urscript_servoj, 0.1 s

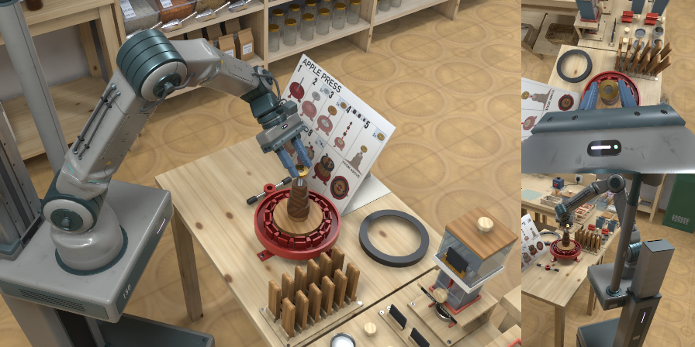R joints -12 29 46 113 -73 67 -55, 492 268 1053, 59 -31 -74, -47 -88 0, 37. Torso joints 550. Base. Camera 647 -653 1936, -19 69 -70, 97 26 0
servoj([-0.2101, 0.5006, 0.7957, 1.9698, -1.2678, 1.1651, -0.9522])
rq_move(169)
set_torso([0.550])
set_base([0.000, 0.000, 0.0000])

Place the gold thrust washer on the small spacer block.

servoj([-0.2135, 0.5065, 0.7921, 1.9721, -1.2743, 1.1635, -0.9438])
rq_move(192)
set_base([0.000, 0.000, -0.0002])
